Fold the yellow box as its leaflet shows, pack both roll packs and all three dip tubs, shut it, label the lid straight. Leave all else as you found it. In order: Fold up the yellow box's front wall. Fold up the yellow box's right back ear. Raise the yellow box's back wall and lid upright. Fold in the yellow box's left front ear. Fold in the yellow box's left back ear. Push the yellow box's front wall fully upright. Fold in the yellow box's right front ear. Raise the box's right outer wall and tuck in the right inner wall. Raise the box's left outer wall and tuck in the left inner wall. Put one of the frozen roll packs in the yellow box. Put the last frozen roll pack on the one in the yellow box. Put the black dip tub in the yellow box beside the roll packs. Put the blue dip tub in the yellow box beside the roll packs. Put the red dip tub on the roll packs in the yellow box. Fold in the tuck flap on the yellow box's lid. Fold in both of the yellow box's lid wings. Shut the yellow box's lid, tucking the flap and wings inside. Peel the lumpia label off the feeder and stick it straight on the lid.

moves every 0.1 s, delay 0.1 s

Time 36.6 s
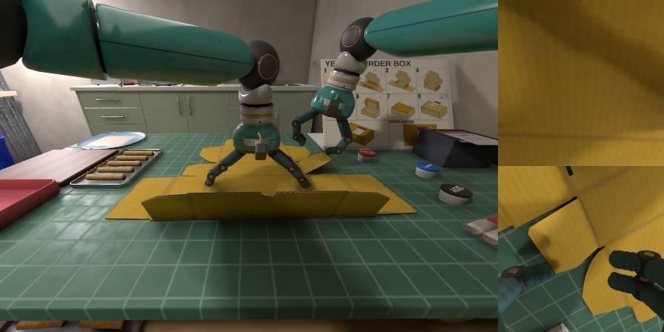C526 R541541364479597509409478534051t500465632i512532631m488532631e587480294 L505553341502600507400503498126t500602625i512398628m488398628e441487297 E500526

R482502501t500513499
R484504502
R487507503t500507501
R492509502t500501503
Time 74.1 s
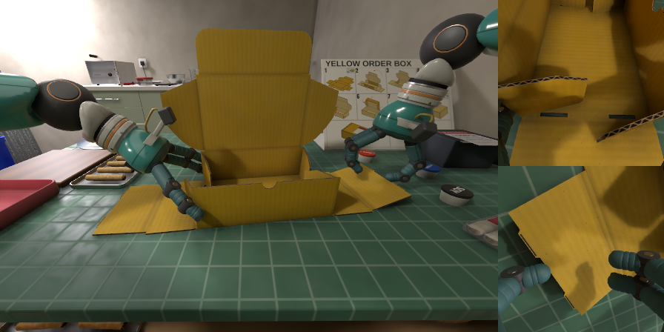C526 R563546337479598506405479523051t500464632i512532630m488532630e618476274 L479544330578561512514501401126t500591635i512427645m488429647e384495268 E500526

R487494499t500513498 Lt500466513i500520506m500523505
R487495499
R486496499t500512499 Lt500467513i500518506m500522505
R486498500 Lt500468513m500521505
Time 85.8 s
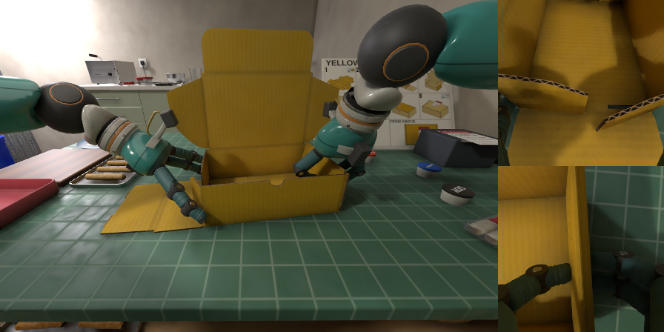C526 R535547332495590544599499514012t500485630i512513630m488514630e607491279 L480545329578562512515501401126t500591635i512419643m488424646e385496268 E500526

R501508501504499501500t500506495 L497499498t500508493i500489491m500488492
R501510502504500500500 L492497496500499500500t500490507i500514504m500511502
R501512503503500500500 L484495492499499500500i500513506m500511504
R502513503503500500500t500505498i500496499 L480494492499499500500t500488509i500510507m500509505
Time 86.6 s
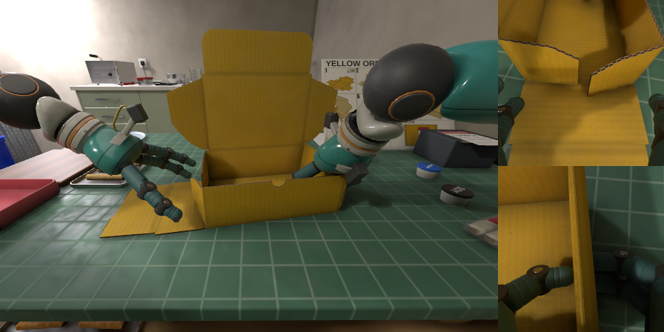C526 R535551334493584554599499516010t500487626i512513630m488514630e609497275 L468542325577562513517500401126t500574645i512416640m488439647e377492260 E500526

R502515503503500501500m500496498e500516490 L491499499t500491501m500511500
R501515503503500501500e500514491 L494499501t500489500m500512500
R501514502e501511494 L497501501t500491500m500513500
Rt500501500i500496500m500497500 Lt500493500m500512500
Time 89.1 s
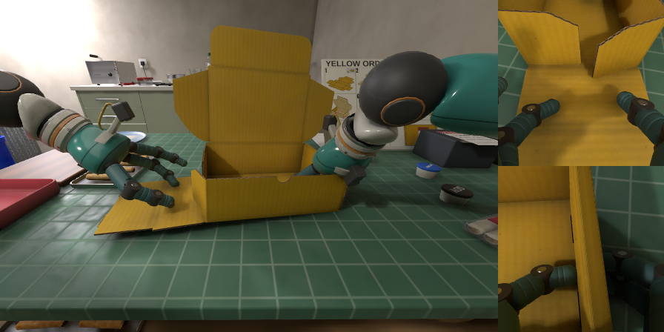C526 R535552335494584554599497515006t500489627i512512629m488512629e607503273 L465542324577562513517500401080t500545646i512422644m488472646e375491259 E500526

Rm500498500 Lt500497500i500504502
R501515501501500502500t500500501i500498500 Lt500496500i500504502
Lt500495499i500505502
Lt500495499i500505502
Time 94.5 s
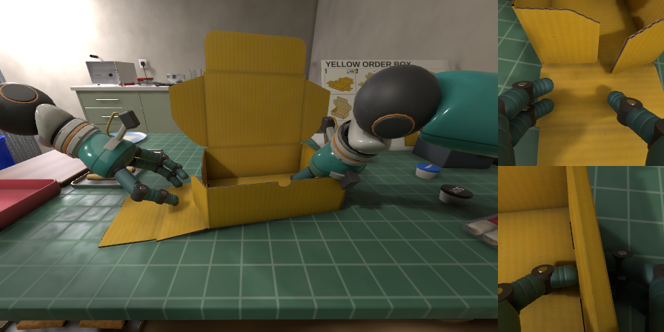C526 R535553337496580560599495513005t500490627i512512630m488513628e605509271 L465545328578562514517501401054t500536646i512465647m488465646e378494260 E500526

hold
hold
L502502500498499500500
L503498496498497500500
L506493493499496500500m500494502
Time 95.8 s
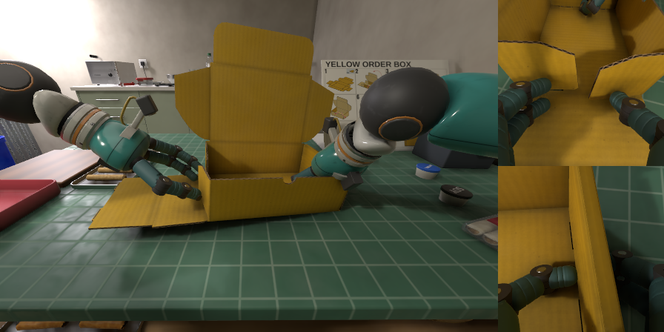C526 R535553337493579561599497515006t500489626i512512630m488512626e607509270 L478539324576561519524500403070t500544646i512458647m488456647e380490265 E500526

L527502509t500513498i500487499
L523502508t500509498i500491499
L518503507i500493499
L511502505t500503500
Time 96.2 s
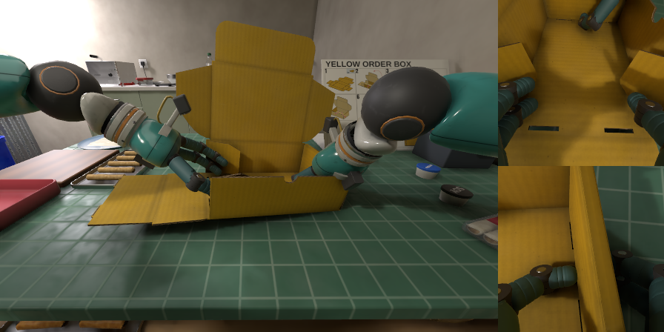C526 R535553337492579561599498516006t500489626i512512630m488512626e607509269 L489539327577561519524500403094t500558644i512445646m488447647e386492272 E500526

L504502504499499500500t500494501i500502500m500504500
Lt500491501i500504500
L497501502i500505500m500504500
L482501497i500505500
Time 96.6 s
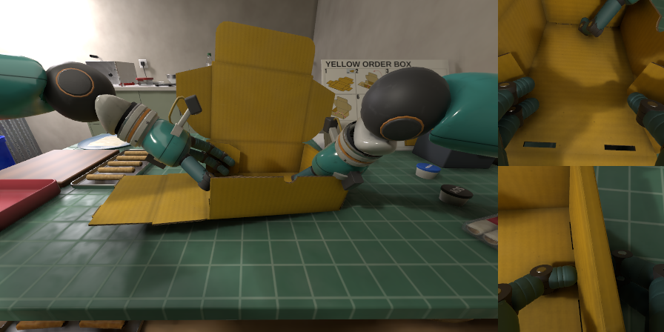C526 R535553337493579561599497515006t500489626i512512630m488512626e607509270 L491539328577561520525500403086t500553645i512448647m488450647e387492272 E500526

L466500493
L460495492t500499500
L463488493t500498500i500504500m500504500
L475474498t500487500i500512500m500512500
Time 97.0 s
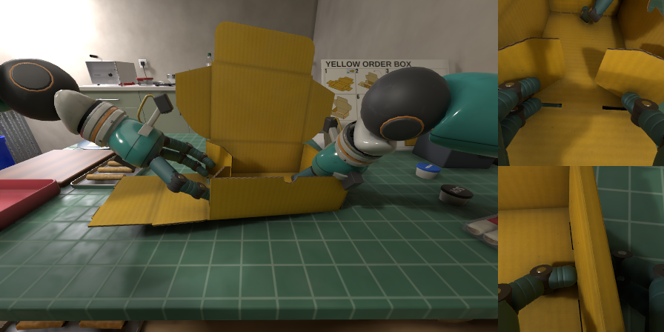C526 R535553337493579561599497515006t500489626i512512630m488512626e607509270 L477537324576561520525500403081t500550645i512452647m488451647e376487262 E500526

L488463504t500499500i500499500m500500499e491476496
L497463508t500502500m500497500e496478503
L500469508
L501483505i500497500
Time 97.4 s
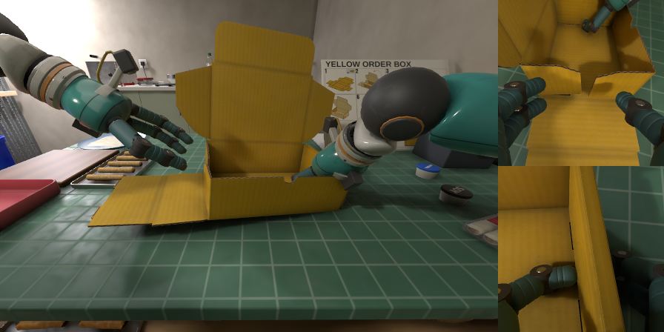C526 R535552337493579561599497516006t500489626i512512630m488512626e607509270 L471522325576561520525500403076t500547645i512454647m488454647e374478262 E500526

hold
L501501502
hold
R501518501 L501501503501501500500t500495500i500504500m500504500
R501517501500500502500 L506500504508507502500t500494500i500510500m500510500
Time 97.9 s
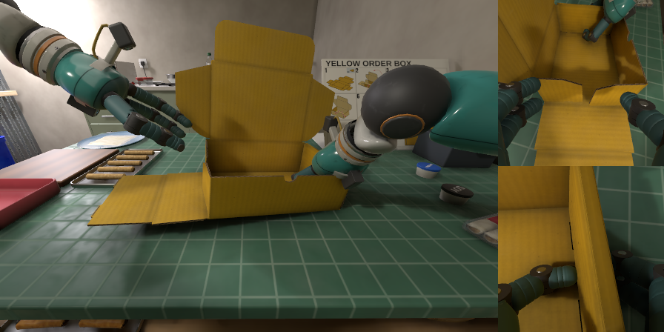C526 R535552337493579561599497516006t500489626i512512630m488512626e607508270 L472518325577561519525500403079t500549645i512452647m488452647e374477262 E500526

R501516501499500501500 L513498506517513504500i500505500m500505500
R501515501498500500500 L520496508526519505500i500505500m500505500
R500513500496500500500 L523496509531524506500t500496500i500503500m500503500
R500511500495499501500 L526494511535527507500t500498500
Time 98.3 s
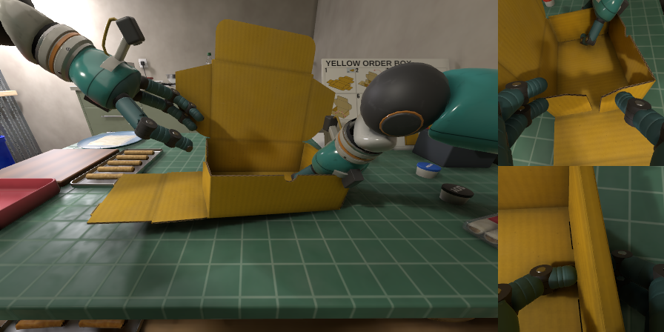C526 R535552337493581559599497515006t500489627i512512630m488512626e606508270 L478516327577560521502531405067t500543645i512459647m488459647e378481267 E500526

R500509500494499500500 L527493511537529507500t500489499i500509499m500509499e518508518
R500508500494500500500 L528494510538530508500t500481497i500515498m500515498e519507518
R500506500494500500500 L528495510537528507500t500497500i500502500m500502500e520508517
R500504500494499500500 L529496511533525505500t500506501i500495501m500495501
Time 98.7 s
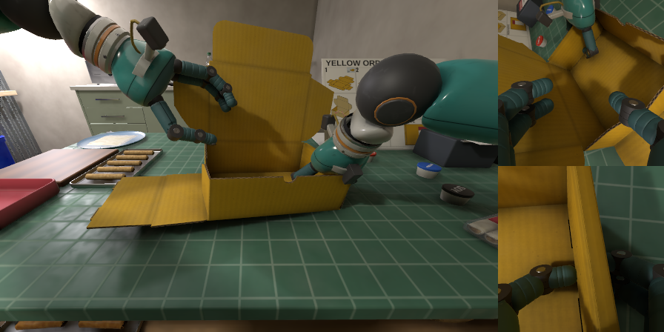C526 R535552336494584553599498515006t500488627i512511629m488511628e605506272 L490513331579558520460573445043t500530644i512470646m488470646e386485274 E500526

R500503500494499500500 L531497512528520503500
R500503500495500500500 L534500514519512499500i500495500m500495500
R500503500i500497499m500495498 L537502517510505496500
Rt500506497i500496499m500493497 L539505518504501493500
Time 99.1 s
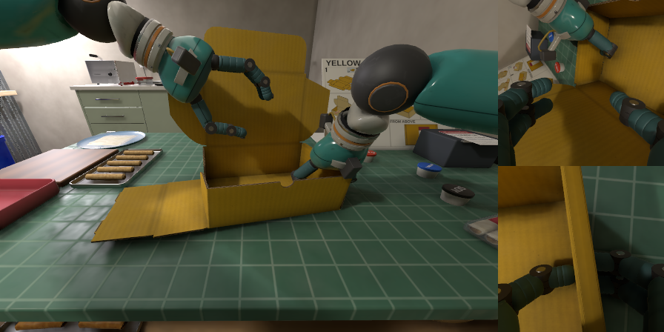C526 R535552336494588547599498515006t500488628i512510629m488512629e604505273 L505512337582553521449585485059t500539646i512463647m488463647e398491282 E500526

L540506517502500491500
L538507516502500491500
L535507514502499491500e530516506
L530507512502499492500
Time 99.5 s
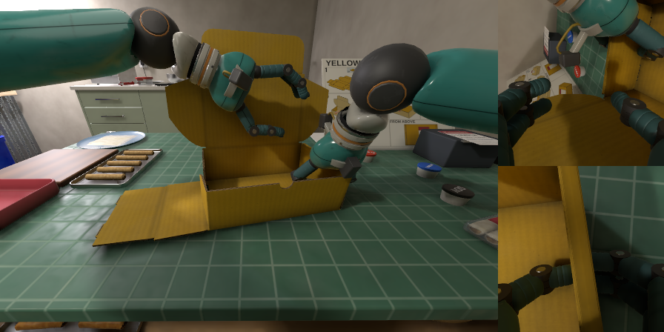C526 R535552336494588547599498516005t500488628i512510629m488511629e604505273 L522514344588541522460591489060t500539646i512462646m488462647e413499286 E500526

L522505509502500494500
L511504505
Ri500497500m500493496 L503502502500499499500
hold
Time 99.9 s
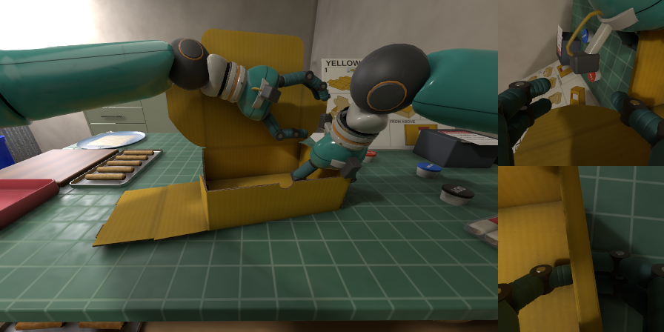C526 R535552336494588547599498516005t500488628i512510629m488511629e604505273 L530515348591534523467594491060t500539646i512462646m488462647e419502286 E500526

hold
hold
hold
L506503501
L513504503
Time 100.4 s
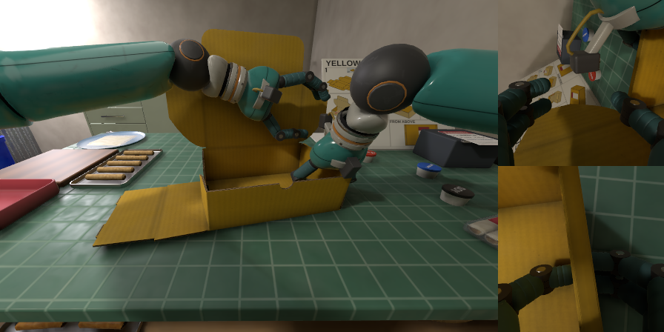C526 R535553336494588547599498516005t500488628i512510630m488511629e604505273 L530515348591534523467594491060t500539646i512462646m488462647e420502287 E500526

L520504504
L524505504500499500500
L523506504
Ri500498500m500492495 L519507504
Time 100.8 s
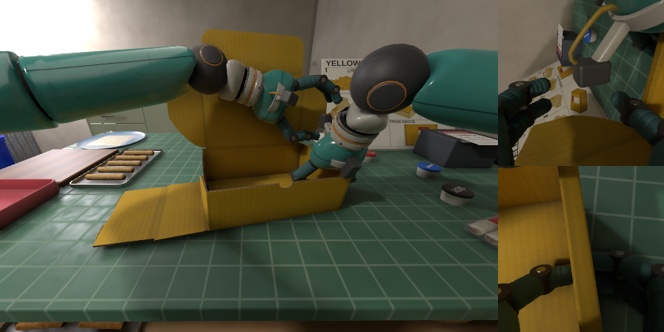C526 R535553336494588547599498516005t500488628i512510630m488511629e604505273 L539517349591534524467594491060t500539646i512462646m488462647e429503289 E500526

L511508503
L503508501
L499508500
L499508500
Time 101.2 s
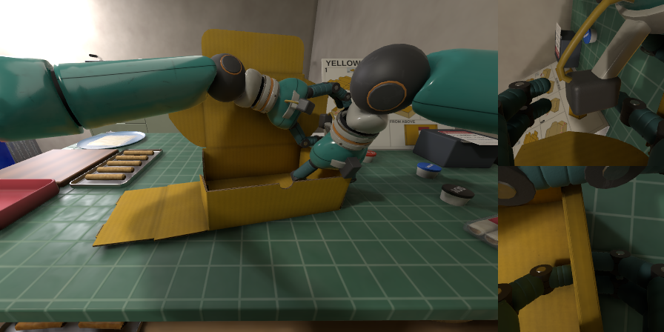C526 R535553336494588547599498516005t500488628i512511630m488511629e604505273 L543520350591534524467594491060t500539646i512462646m488462647e432504288 E500526

L499509500
L499512500
L499515500
L499517500t500506500
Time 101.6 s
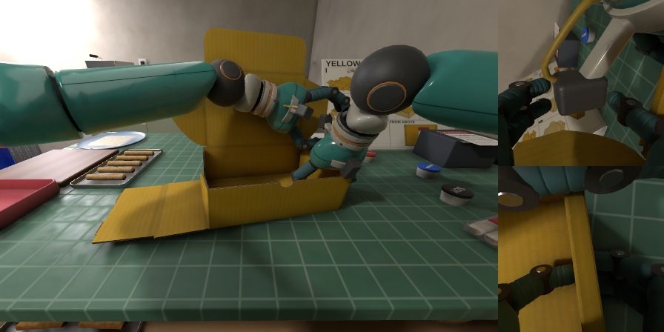C526 R535553336494588547599498516005t500488628i512511630m488511629e604506273 L543522350591534524467594491054t500533645i512462646m488462647e432505288 E500526

L499517500t500510500
R500502500 L499516500500500499500t500513500
Lt500516501
Lt500518501
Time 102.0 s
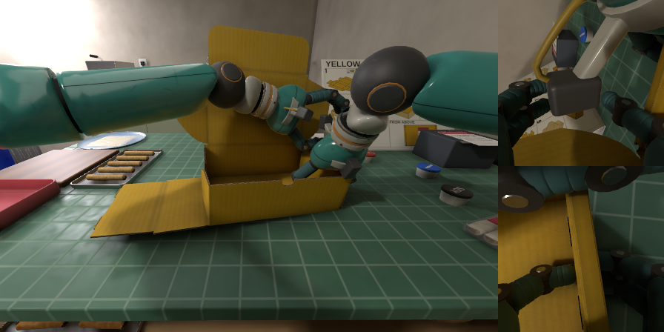C526 R535553337494588547599498516005t500488628i512511630m488511629e604506274 L543522351591535525467594491050t500529644i512462646m488462647e433505288 E500526

L499516500t500521501
Lt500522500
Lt500523500
Lt500523499
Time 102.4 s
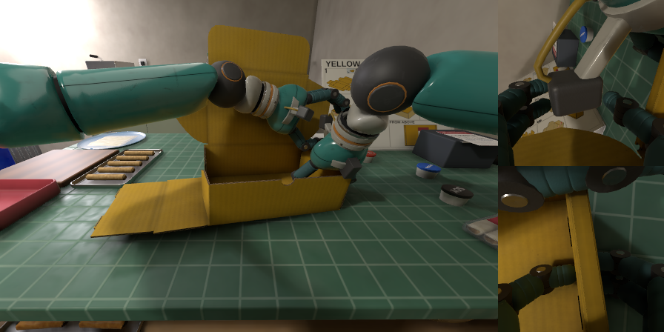C526 R535553337494588547599498516006t500488628i512511630m488511629e604506274 L543522351590535525466594491053t500533645i512462646m488462647e433505288 E500526

Lt500523499
L498518499t500523499
hold
Ri500498500m500491494 Lt500522498
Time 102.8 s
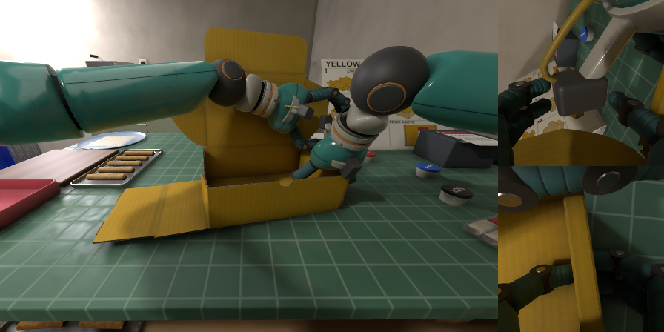C526 R535553337494588547599498516005t500488629i512510630m488511628e604506274 L543522351590535525466594491058t500538646i512462646m488462647e432504289 E500526

hold
Rt500510494i500495499m500489493 L499518499
Rt500515490i500491496m500485490 L498515500
R500501500t500517488i500489494m500484489 L498510500e498506497
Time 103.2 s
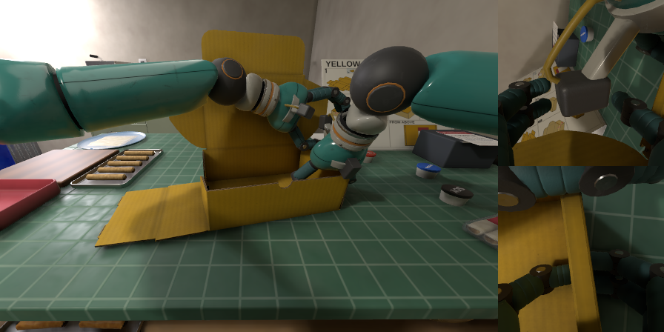C526 R535553336494588547599498516005t500488629i512510631m488511628e604506274 L543521351590536525466593491061t500541645i512462646m488462647e432504289 E500526

R500500500t500517488m500483489 L498503500e497503498
Rt500517488i500489495 L496497499500500499500
R501499499 L488492497500500501500t500511499
R501499498500503500500 L478487493499500503500t500505500
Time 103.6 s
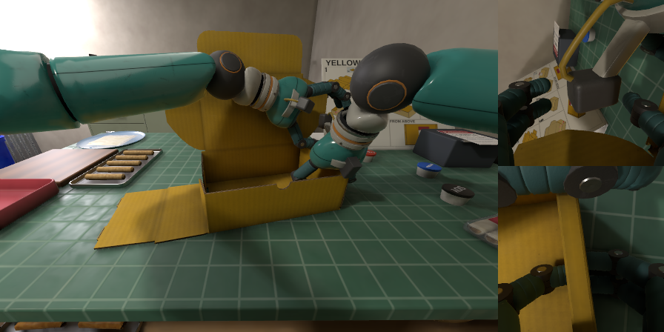C526 R535552336494588547599498516004t500489629i512509631m488510628e604505273 L541518350590537525465593490075t500555644i512462646m488462647e429501289 E500526

R500499496500507500500 L464485488497500507500t500497501
R499500494500509501500 L453487484493498510500t500490501
R500501493500509501500t500514490i500492496m500486491 L448493482486493510500t500486501e454474494
R500501493500509500500t500512492i500494498m500487492 L448500482481489509500t500487500e457476490
